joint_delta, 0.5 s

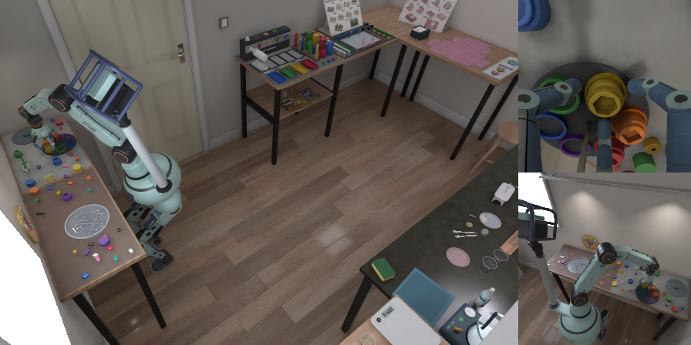R joints 55 23 94 11 57 8, 290 -413 42, 0 0 -100, 37 -93 0, 60, tips 0 -38 146, 33 19 146, -33 19 147. Torso joints 152. Base. Camera 248 1534 1411, -42 -56 -71, -80 60 1

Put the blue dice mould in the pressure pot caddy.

R484430528492540580504t500499500i502501500m498501500 B500500500
